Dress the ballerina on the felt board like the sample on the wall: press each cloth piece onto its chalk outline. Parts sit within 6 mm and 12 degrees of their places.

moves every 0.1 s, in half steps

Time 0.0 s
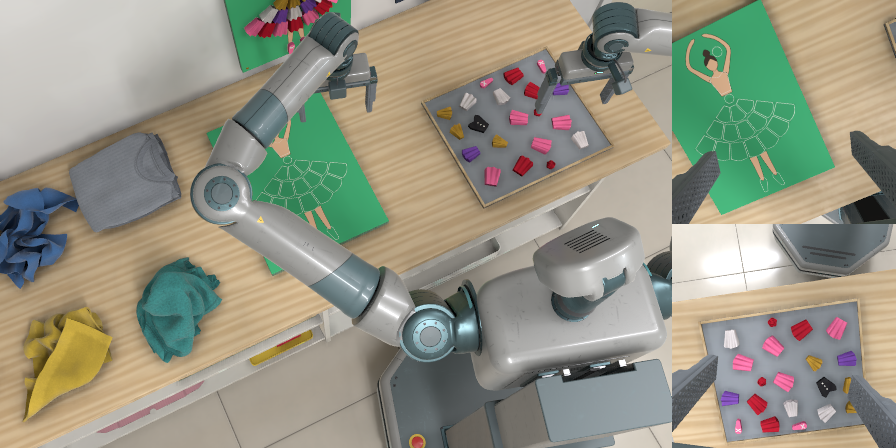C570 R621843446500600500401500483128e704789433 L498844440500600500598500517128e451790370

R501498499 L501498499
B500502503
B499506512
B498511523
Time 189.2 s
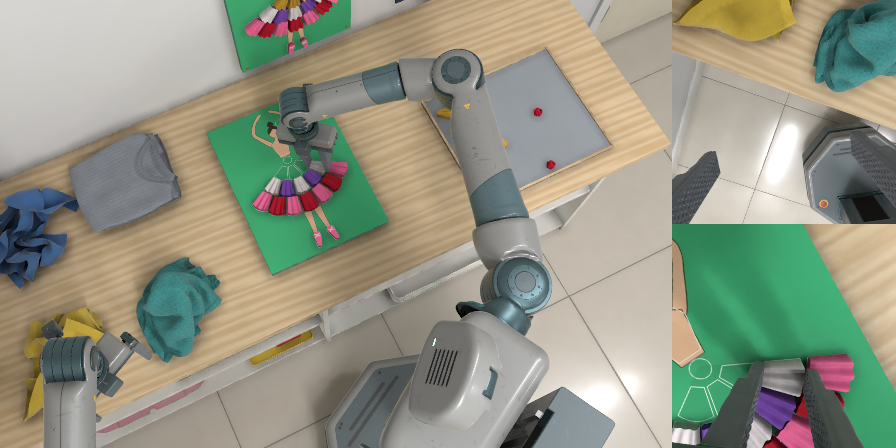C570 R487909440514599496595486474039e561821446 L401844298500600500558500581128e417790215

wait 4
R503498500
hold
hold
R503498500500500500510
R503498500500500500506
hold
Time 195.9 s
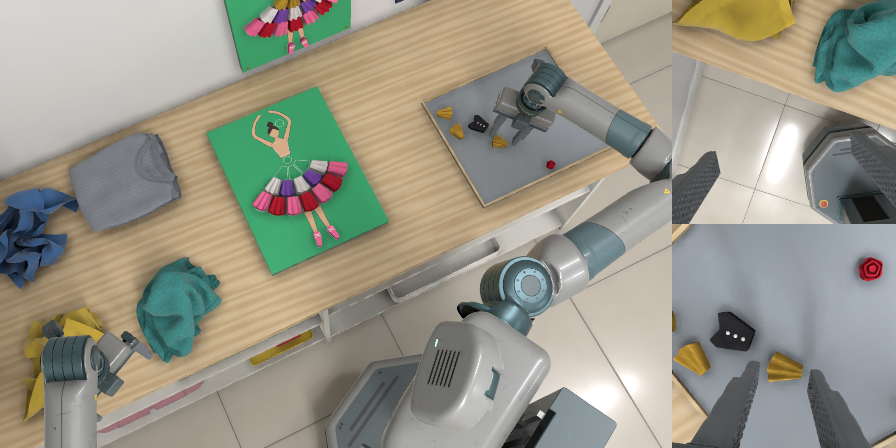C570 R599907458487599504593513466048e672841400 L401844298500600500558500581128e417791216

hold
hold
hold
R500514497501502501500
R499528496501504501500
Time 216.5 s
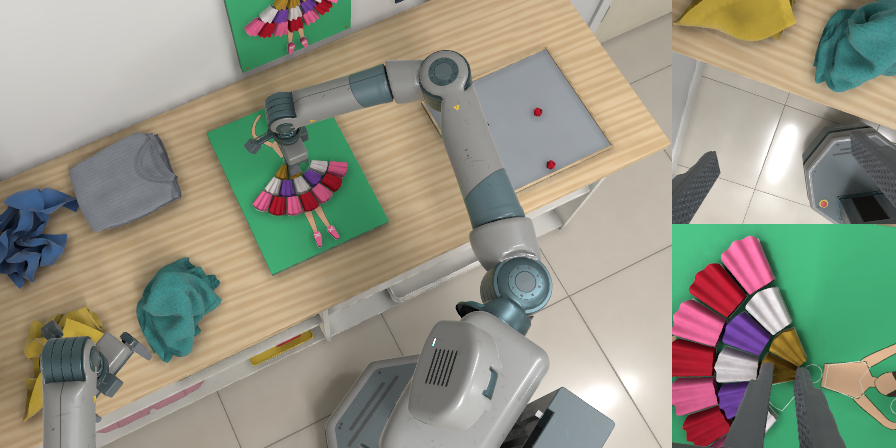C570 R471907438500600500457500590021e554820444 L401844298500600500558500581128e417790215

R501498499501500501485
hold
R501498499
hold
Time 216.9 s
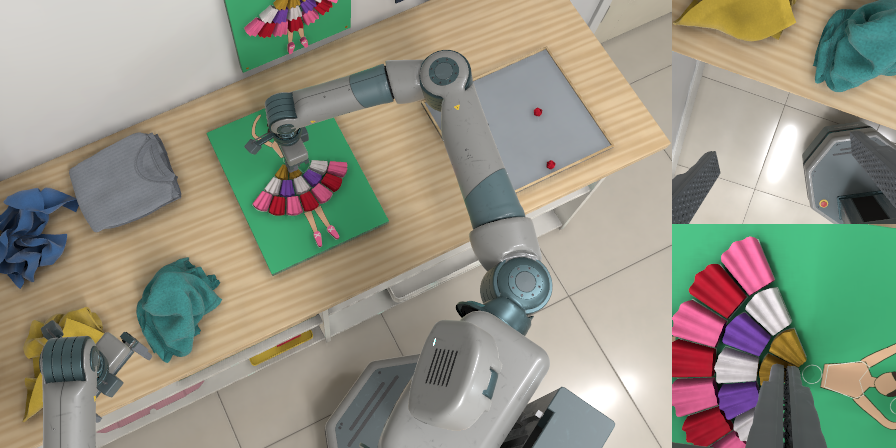C570 R471907437500600500457500590003e554820444 L401844298500600500558500581128e417790215

R501504501
R503512500
R503514500
R501510499
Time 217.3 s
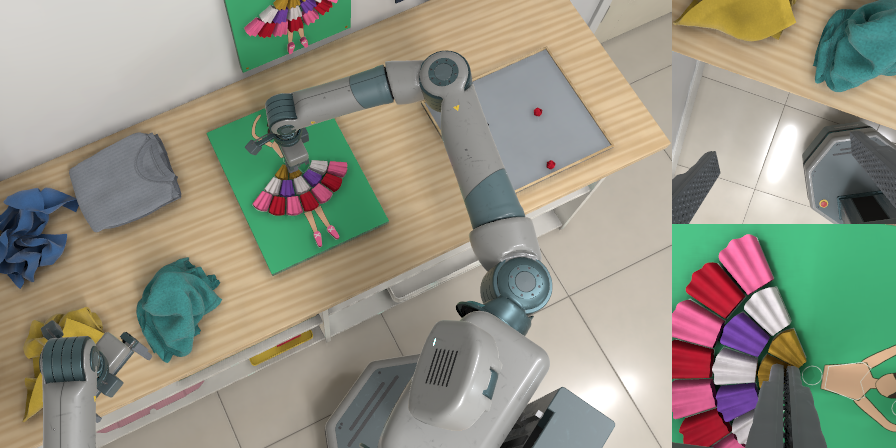C570 R471908438500600500457500590003e554820444 L401844298500600500558500581128e417790215

hold
hold
hold
R501488499
R504470499500500500500
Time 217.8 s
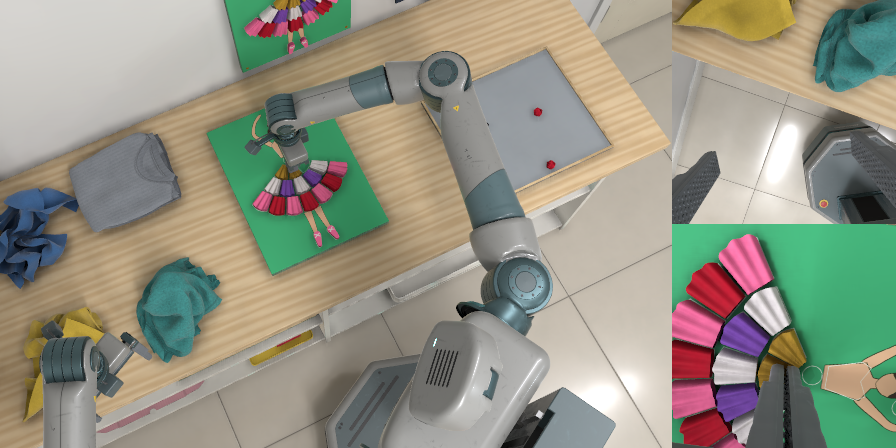C570 R471908438500600500457500590003e554820444 L401844298500600500558500581128e417790215

R514448503
R533438507501500501540
R567446515503498500540e562470511
R598462524503498500534
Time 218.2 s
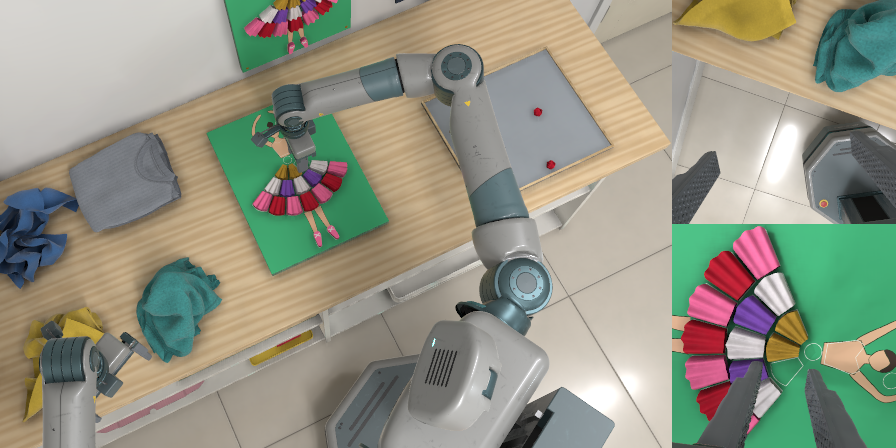C570 R477899439500600501456499590048e559816445 L401844298500600500558500581128e417790215

R626478532503498500500
R644490536504498501500
R653498539504496501500
R654502538506496503500
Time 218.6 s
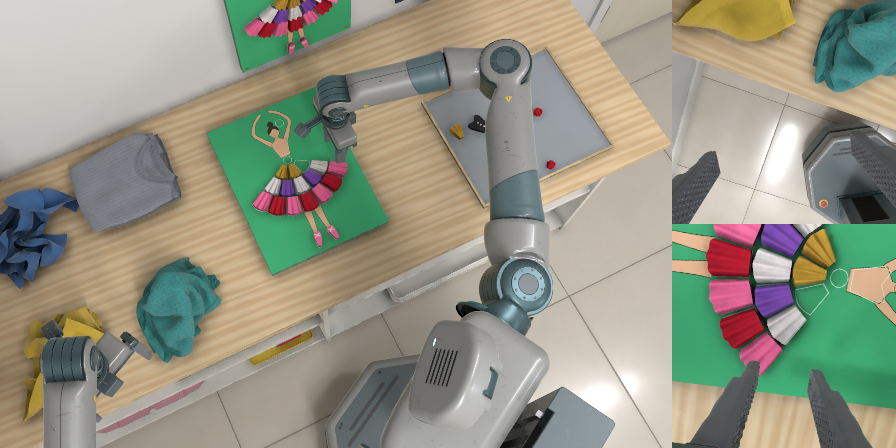C570 R500898445498600504455496589048e582816448 L401844298500600500558500581128e417790215

R653502539506496503500
R653502539506496503500e657520478
R653502539504496501500
R654504538504496501500
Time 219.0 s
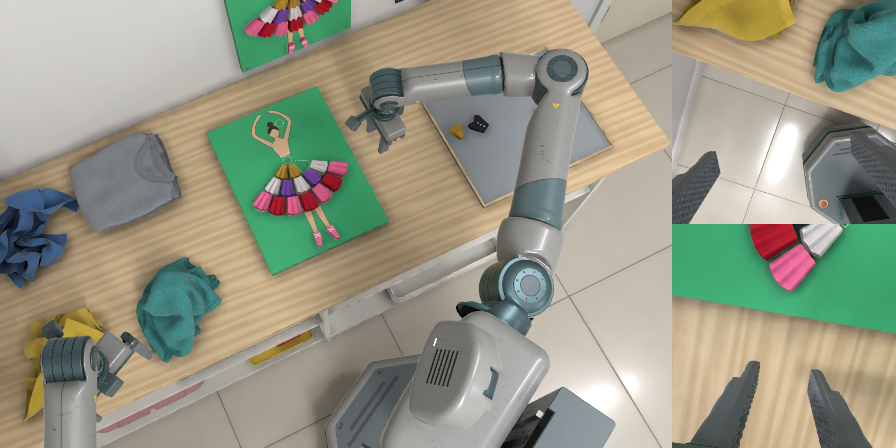C570 R525898452496600507453492588048e609820445 L401844298500600500558500581128e417790215

R654504538504498501500
R654504538507498501500
R654504538507498501500
R651508538507496501500
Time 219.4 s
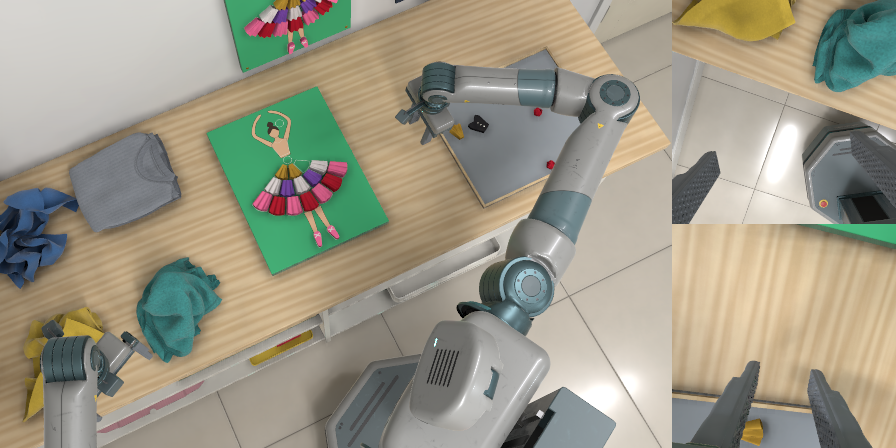C570 R551899459494599510452488587048e635827435 L401844298500600500558500581128e417791215

R640516535
R625528531503498500500
R593536522503498500500
R562540514
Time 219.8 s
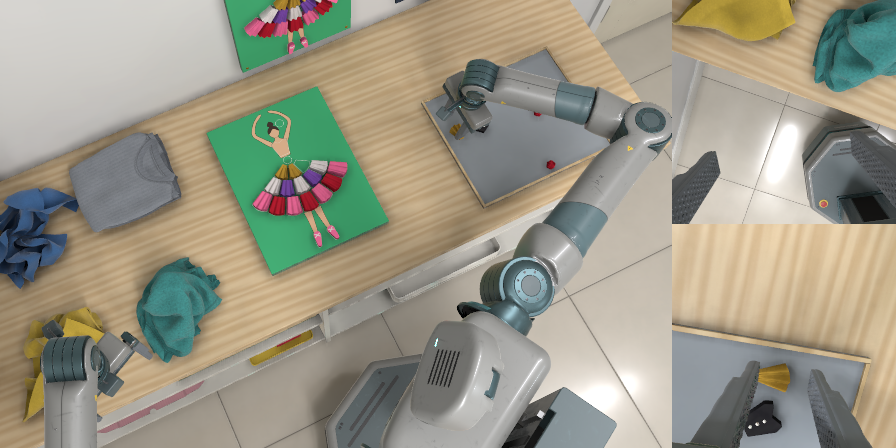C570 R570904464493599512451486586048e652833423 L402844298500600500558500581128e417791216

R531530506
hold
hold
hold
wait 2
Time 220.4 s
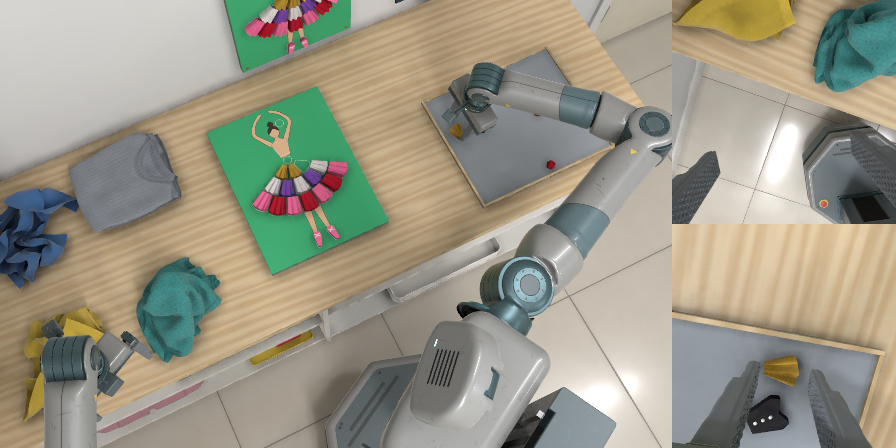C570 R573907464493599512450486586048e654834421 L401844298500600500558500581128e417791216

hold
R499498496
hold
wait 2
R500512497
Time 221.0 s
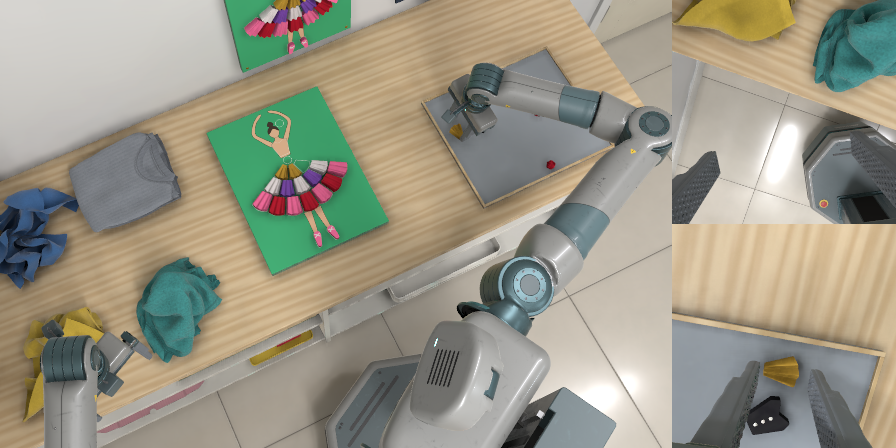C570 R572907464494599512450486586048e654834421 L401844298500600500558500581128e417791216

R499526496500498500500
R499530496
R499524499
R500514500
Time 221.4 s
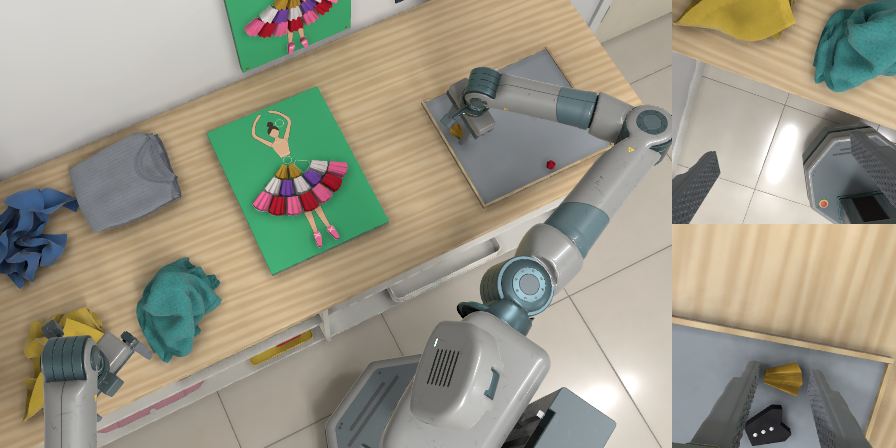C570 R572912464494599512450487585048e654833422 L401844298500600500558500581128e417791216

R501508499
hold
R500500497501500501482
hold
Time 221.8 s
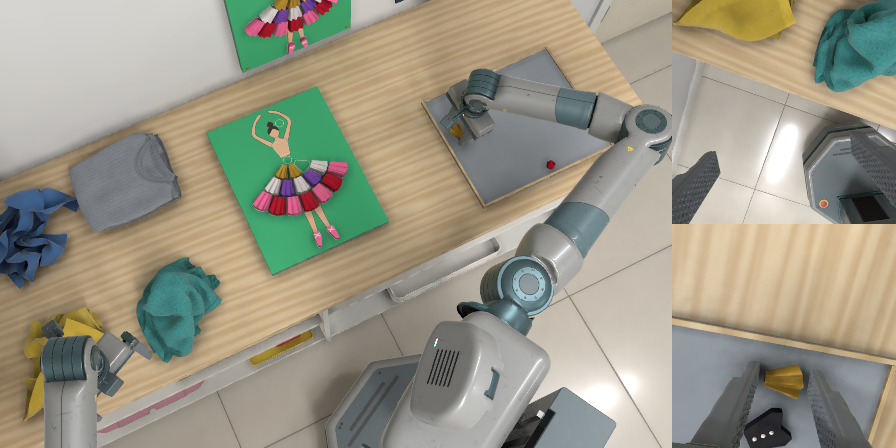C570 R572913464493599512450486585048e654833422 L401844298500600500558500581128e417791216

hold
hold
hold
R501498499500500500493
R501498499500500500504
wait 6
R500480497e497508500
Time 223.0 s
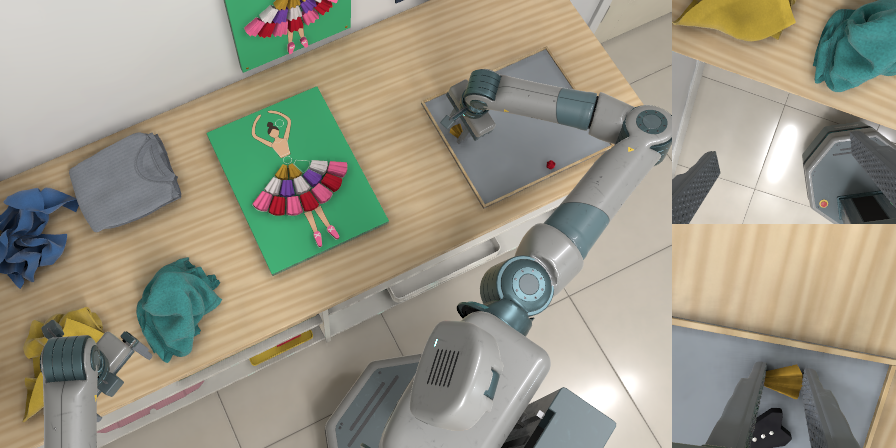C570 R572913464493599512450486585035e654833422 L401844298500600500558500581128e417791216

R500460497500502500500
R490438496500508500500
R477430492500520500500
R445434485500540500500
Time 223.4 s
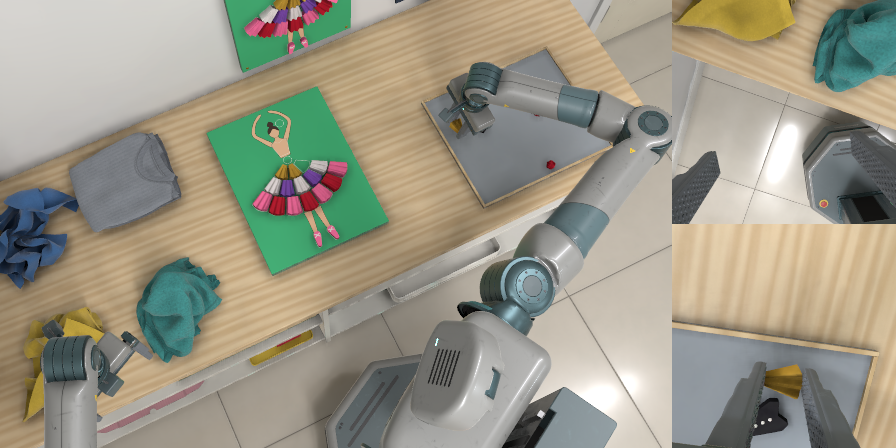C570 R570904464494599513455486588035e653834422 L402844298500600500558500581128e417790216

R412446478500560500500
R387464472500576500500
R375478469500586500500
R374490468500592500500
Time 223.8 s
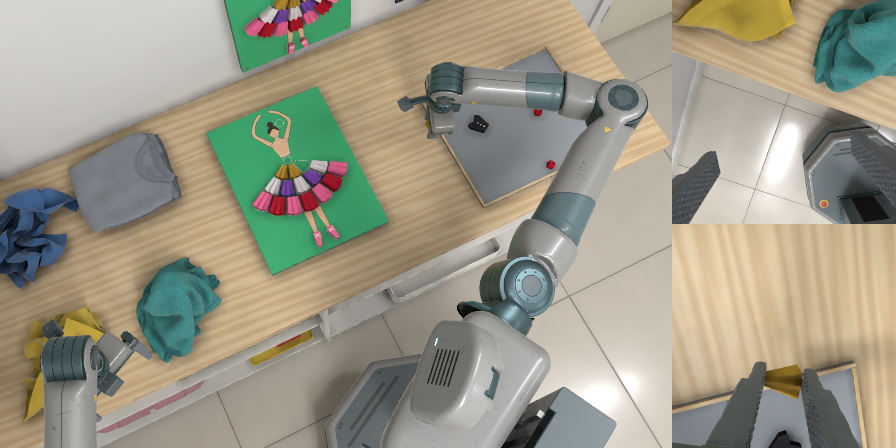C570 R552898460500599514496486599035e639828433 L401844298500600500558500581128e417790216

R378494466500594500500
R383496468500596500500e354458558
R385498471501596501500e350462548
R388498471501596501500e356464537
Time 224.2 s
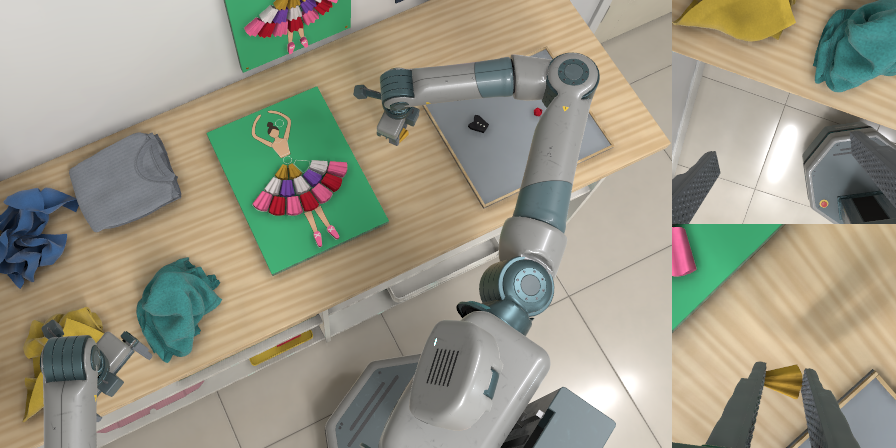C570 R532898455508599512548486587035e615821444 L401844298500600500558500581128e417790216

R390498472501596501500
R390498472501596501500
R390496472500596500500
R387496469500596500500
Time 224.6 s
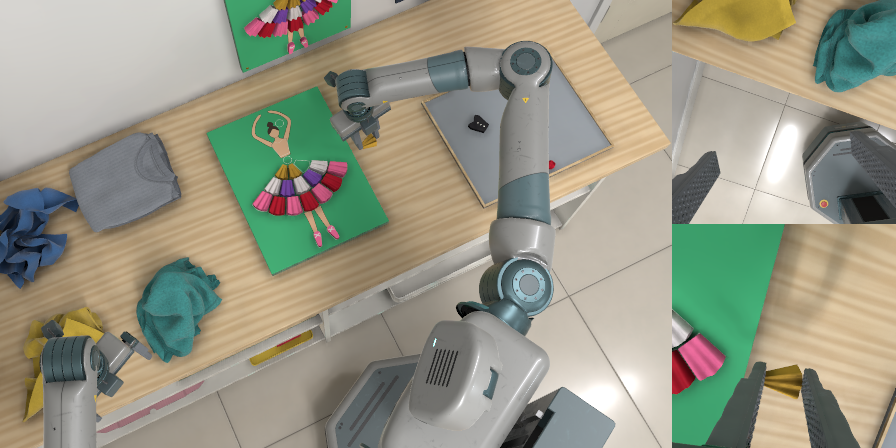C570 R514898451513599506586486549035e592817448 L401844298500600500558500581128e417790215

R384498469500596500500
R378498469501596501500e366492493
R374502468501594501500e367492486
R374506468501588501500e367500481
